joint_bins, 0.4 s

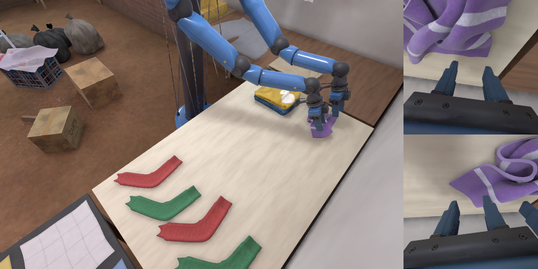R joints -23 49 45 -5 -61 8, 767 55 814, 53 14 -84, -27 96 0, 44. L joints -1 47 51 -1 -73 1, 786 203 813, 42 0 -91, 0 100 0, 47. Torso joints 562. Base. Camera 846 -802 1566, -46 42 -78, 69 72 -2

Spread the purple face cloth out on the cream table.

129 132 112 128 140 129 112 129 135 104 130 145 127 108 128 128 128 128
